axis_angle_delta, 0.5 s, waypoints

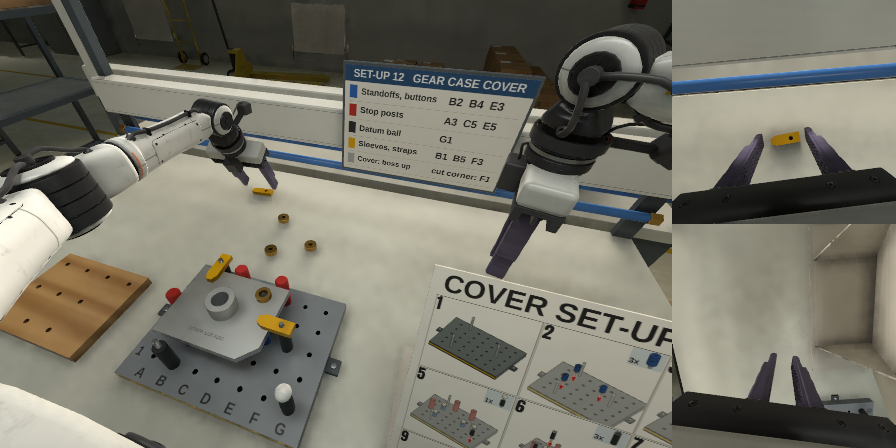R 502 -89 169, 0 0 -100, -99 16 0, 27. L 702 477 41, 46 6 -88, 14 -99 1, 75. Base. Camera 148 31 499, 69 27 -67, 37 -93 0

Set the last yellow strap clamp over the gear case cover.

right position: 0.0 0.0 0.0
left position: 0.2 -0.1 -2.3; rotation: 0.13 -0.26 0.96 2.9
base: 0.0 0.0 0.0
